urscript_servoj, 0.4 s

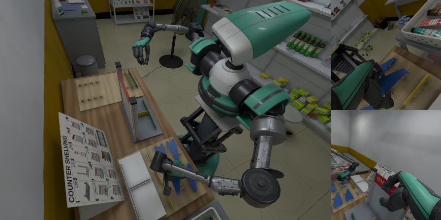R joints 97 122 -76 127 148 -56 -29, 336 -317 1125, 12 55 -82, 82 41 39, 20, tips 15 29 124, 23 64 125, 7 65 125, -10 40 66, -21 39 60. L joints 86 44 -101 95 99 -99 -144, 396 215 810, 7 0 -100, 96 -28 7, 23, tips 16 -20 107, 17 -73 108, 6 -44 67, -10 -41 60, -21 -40 54. Torso joints 248. Base. Camera 605 370 1582, -36 -56 -75, -89 45 9
servoj([1.6891, 2.1331, -1.3329, 2.2230, 2.5829, -0.9698, -0.5051]) # right
rq_move(202) # right
set_thumb([0.015, 0.029, 0.124]) # right
set_index([0.023, 0.064, 0.125]) # right
set_middle([0.007, 0.065, 0.125]) # right
set_ring([-0.010, 0.040, 0.066]) # right
set_little([-0.021, 0.039, 0.060]) # right
servoj([1.5038, 0.7731, -1.7687, 1.6660, 1.7257, -1.7322, -2.5061]) # left
rq_move(193) # left
set_thumb([0.016, -0.020, 0.107]) # left
set_index([0.017, -0.073, 0.108]) # left
set_middle([0.006, -0.044, 0.067]) # left
set_ring([-0.010, -0.041, 0.060]) # left
set_little([-0.021, -0.040, 0.054]) # left
set_torso([0.248])
set_base([0.000, 0.000, 0.0000])

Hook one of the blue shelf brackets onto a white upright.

servoj([1.5306, 1.6911, -1.1494, 2.0305, 2.5138, -1.0889, 0.0319]) # right
set_middle([0.007, 0.064, 0.125]) # right
set_little([-0.021, 0.039, 0.059]) # right
servoj([1.6390, 0.6552, -1.7059, 1.8759, 1.6447, -1.8107, -2.4873]) # left
rq_move(232) # left
set_thumb([0.016, -0.024, 0.106]) # left
set_index([0.018, -0.068, 0.107]) # left
set_ring([-0.010, -0.042, 0.060]) # left
